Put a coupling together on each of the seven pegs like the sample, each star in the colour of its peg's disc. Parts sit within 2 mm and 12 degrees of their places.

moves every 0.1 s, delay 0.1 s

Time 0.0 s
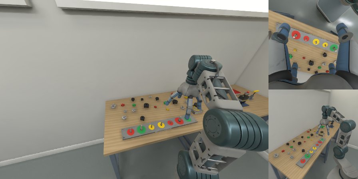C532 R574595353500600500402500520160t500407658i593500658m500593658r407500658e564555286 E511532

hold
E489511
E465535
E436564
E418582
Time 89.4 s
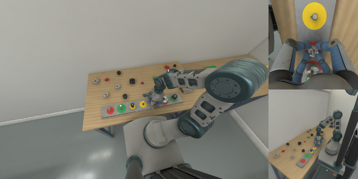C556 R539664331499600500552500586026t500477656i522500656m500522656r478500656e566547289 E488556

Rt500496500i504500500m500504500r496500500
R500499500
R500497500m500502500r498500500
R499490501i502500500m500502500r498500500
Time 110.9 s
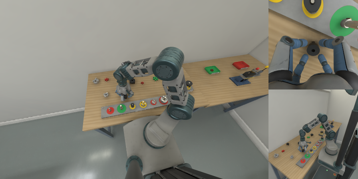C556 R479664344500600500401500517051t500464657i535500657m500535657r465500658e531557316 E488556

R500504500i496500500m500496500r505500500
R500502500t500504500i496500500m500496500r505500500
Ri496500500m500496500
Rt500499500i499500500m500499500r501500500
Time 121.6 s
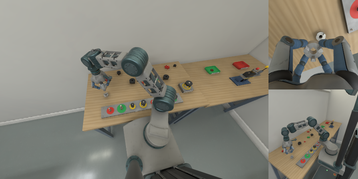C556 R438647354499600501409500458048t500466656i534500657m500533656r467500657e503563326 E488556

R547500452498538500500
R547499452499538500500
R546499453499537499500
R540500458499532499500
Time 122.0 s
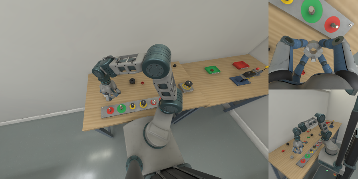C556 R458647334499600501401499514048t500466656i534500657m500533656r467500657e522554315 E488556

R533501466499527499500
R523504476499519499500
R514507485499512500500
R506505494
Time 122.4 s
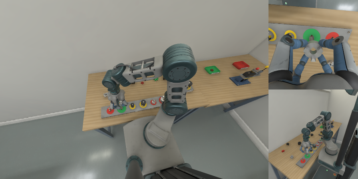C556 R472648319500600501414499551048t500466656i534500657m500533656r467500657e535549308 E488556

R502501498
R500500500499500499500
hold
hold
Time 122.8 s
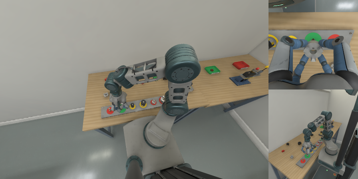C556 R474649317500600500417500555048t500466656i534500657m500533656r467500657e536549307 E488556

R500508500
R500518500
R500521500e491506499
R500519500
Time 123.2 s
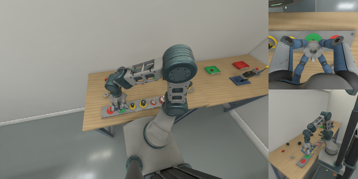C556 R474653318500600500417500555048t500466656i534500657m500533656r467500657e534550307 E488556

R501514500
R500509500
R500507500
R500507500
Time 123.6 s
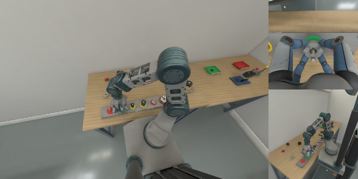C556 R474660317500600500417500555048t500466656i534500657m500533656r467500657e531552307 E488556

R500509500
R500509500
R500505500
hold
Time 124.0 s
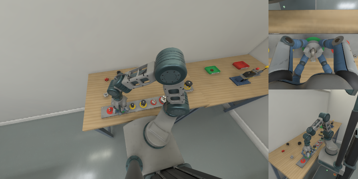C556 R474663317500600500417500555048t500466656i534500657m500533656r467500657e529553308 E488556

R500500500
Rt500513496m501478491
Rt500510497i482500494m501484494r517500494
Rt500503499i494500498m500494498r506500498
Rt500499500i501500500m500501500r499500500
Rt500497500i503500500m500503500r497500500
R500499500t500495500i505500500m500505500r495500500
Rt500494500i506500500m500507500r493500500
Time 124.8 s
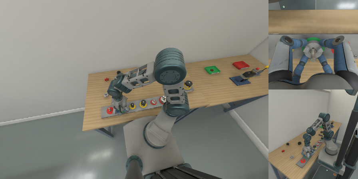C556 R474664318500600500417500555052t500464657i536500657m500535657r465500657e529553308 E488556

R500497500t500496501m500506501
R500490500
R501482501i501500501
R504470505
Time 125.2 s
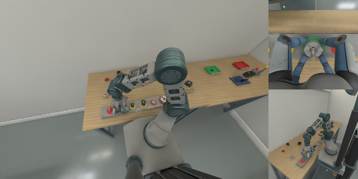C556 R474663317500600500417500555064t500458657i542500657m500541657r459500657e530552308 E488556

R510463510
R519470519500499500500
R529484529t500499500
R538494538500499499500
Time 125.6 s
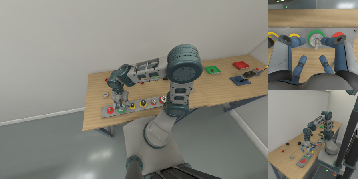C556 R478649322500600500416500555065t500458657i542500658m500542658r458500657e540549307 E488556

R544498544500499500500
R547500547500498500500
R547500547
R547500547500498499500
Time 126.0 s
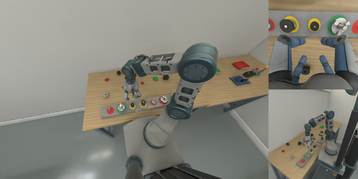C556 R496647340499600500415499553066t500457657i542500658m500542658r458500657e550548306 E488556

R547500548
R547500548501498499500
R547500547
R546500547501498500500
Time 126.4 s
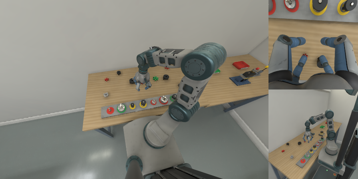C556 R516647360500600499414500550066t500457657i542500658m500542658r458500657e554548309 E488556

R547501548e509511522
R546501548501498499500
R545501546
R539507542501499500500
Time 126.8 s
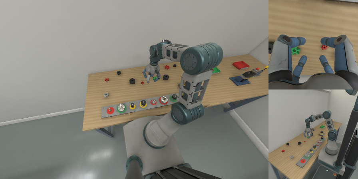C556 R536647380500600499412500548066t500457657i542500658m500542658r458500657e558552319 E488556

R532513535501499500500
R522515524
R512514515
R504508507
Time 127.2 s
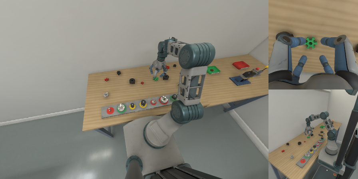C556 R550651394499600499412500547066t500457657i542500658m500542658r458500657e561558330 E488556

R501503502
hold
hold
R500507500
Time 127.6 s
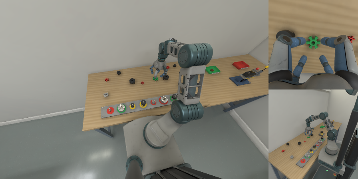C556 R552654397500600500412500547066t500457657i542500658m500542658r458500657e561559332 E488556

R500516499
R499521499
R499522500500499500500
R500519500
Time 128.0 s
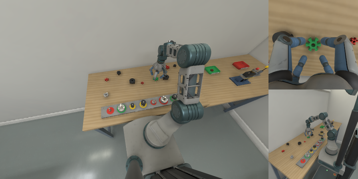C556 R552659396500600500412500547066t500457657i542500658m500542658r458500657e561560333 E488556

R500516499t500505500i494500500m500495500r504500501
R500511499
R500507500t500505500i494500500m500495500r504500500
Rt500501499i497500499
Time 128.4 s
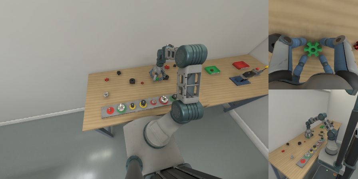C556 R552666396500600500411500546059t500461657i538500658m500539658r460500658e561562336 E488556

R500501500t500505499i492500498m500492498r508500498
Rt500509497i486500495m500486495r514500495
Rt500511497i483500494m500483494r517500494
Rm500485495
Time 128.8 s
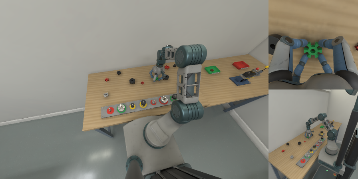C556 R552667396500600500411500546049t500465656i533500657m500533657r465500657e561563336 E488556

hold
Rm500486495
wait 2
R500496500
R499491500
R496486496
R490480490
R481468481500501500500
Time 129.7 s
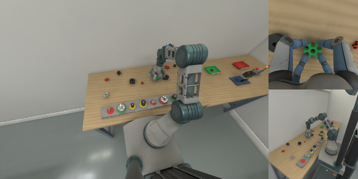C556 R551664396500600500411500546049t500465656i533500657m500533657r465500657e561561335 E488556

R471461471
R462468462499502500500e494483464
R456480456
R454491452499502500500
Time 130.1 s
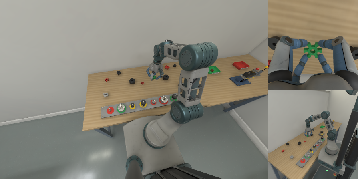C556 R540650384500600501412500548049t500465656i533500657m500533657r465500657e558553322 E488556

R452497451
R451500452499501500500
R452500452499502500500
R452501452
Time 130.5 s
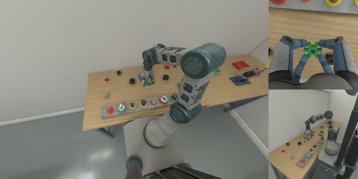C556 R520647364500600501413500550049t500465656i533500657m500533657r465500657e555549311 E488556

R452501451499501500500
R452500451499502501500
R452500452499502501500
R452500452e480503499
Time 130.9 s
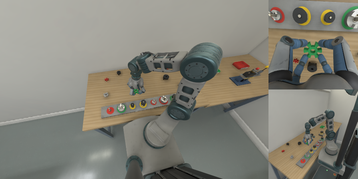C556 R500648344500600501415500552049t500465656i533500657m500533657r465500657e551547307 E488556

R453501453499501500500
R459500458
R466501467499501501500
R477504477
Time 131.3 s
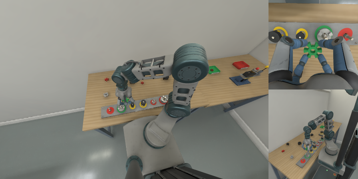C556 R482648326501600500416500554049t500465656i533500657m500533657r465500657e541549307 E488556

R486506486500501501500
R493505493
hold
hold
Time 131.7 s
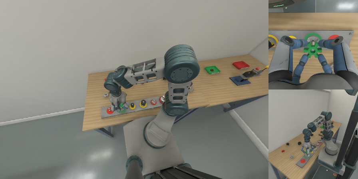C556 R473650317500600500417500555049t500465656i533500657m500533657r465500657e536549307 E488556

hold
R501501501
hold
R501503500
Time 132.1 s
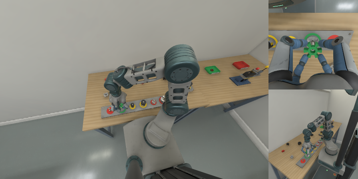C556 R473650317500600500416500555049t500465656i533500657m500533657r465500657e536549307 E488556

R500505500
R500509500
R500512500
R500513500
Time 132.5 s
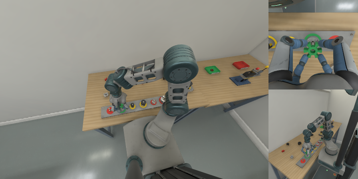C556 R474651317500600500416500555049t500465656i533500657m500533657r465500657e535550307 E488556

R500511500
R500510500
R500509500
R500508500
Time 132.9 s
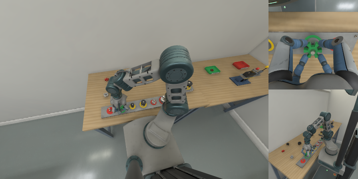C556 R474657317500600500416500555049t500465656i533500657m500533657r465500657e532551307 E488556

R500507500
R500505500
hold
hold
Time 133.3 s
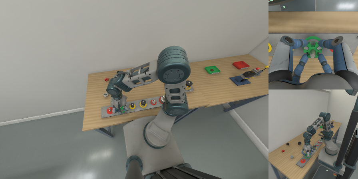C556 R473660317500600500416500555049t500465656i533500656m500533657r465500657e531551308 E488556

hold
R500501501t500505499i493500498m500493498r508500498
R500500501t500499500i499500500m500501500r499500500
Rt500498500i502500500m500502500r498500500
R500500500t500496500i504500500m500504500r496500500
R500499500t500496500i504500500m500504500r496500500
R500497500r497500500
R501490501500499500500i504500500m500504500r498500500
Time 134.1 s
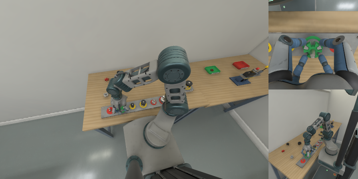C556 R474659317500600500416500555059t500460657i537500657m500538657r460500657e531551308 E488556

R502483504500498500500t500498500i505500500m500504500r498500500
R504475513500496500500
R507471524500493499500t500498501m500502501
R511479538500488499500
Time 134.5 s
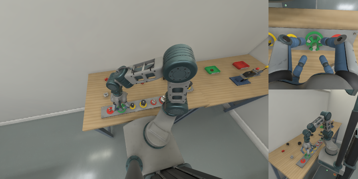C556 R474653320500600500415500552064t500458657i542500657m500541657r458500657e535550308 E488556

R514491549500484500500m500501500r499500500
R517499556500482500500
R518500559500481500500
R518500560500481500500
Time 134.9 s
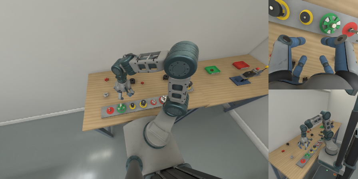C556 R481647342500600499404500529067t500457658i543500657m500543657r457500657e538549312 E488556

R518501561501481500500
R518501561501480500500e496511524
R517501559501481500500e496514526
R516507552501483500500
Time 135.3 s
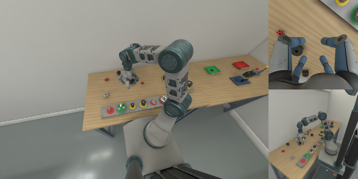C556 R489647368500600499400500501067t500457658i543500657m500543657r457500657e537552321 E488556

R513514543501486500500
R507516529501490500500
R504514518502494500500
R502508508
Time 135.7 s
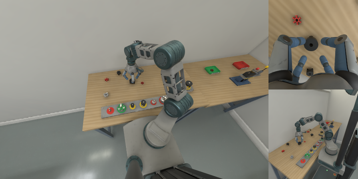C556 R494652384500600499402500483067t500457658i543500657m500543657r457500657e535558332 E488556

hold
hold
hold
R499506500
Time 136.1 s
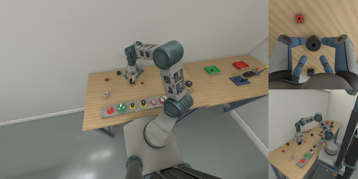C556 R494654385500600500402500481067t500457658i543500657m500543657r457500657e534559333 E488556

R499513500
R500517500
R500517499
R500515499
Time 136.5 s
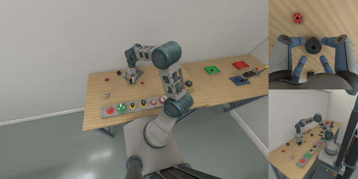C556 R494659386500600500402500481067t500457658i543500657m500543657r457500657e533560334 E488556

R500513500t500506500i496500501m500496501r504500501
R500509500
R500506500t500506499i496500500m500495500r504500500
Rt500501500i498500500m500498500
